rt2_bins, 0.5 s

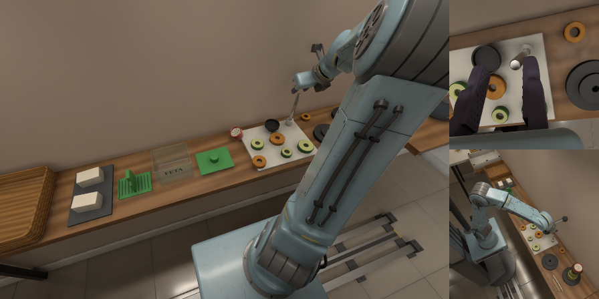R 482 -291 186, 52 0 -86, 0 -100 0, 34. Base. Camera 12 160 573, 60 -20 -78, -32 -95 0

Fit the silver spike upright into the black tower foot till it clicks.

0 129 132 95 128 128 128 135 128 128 128
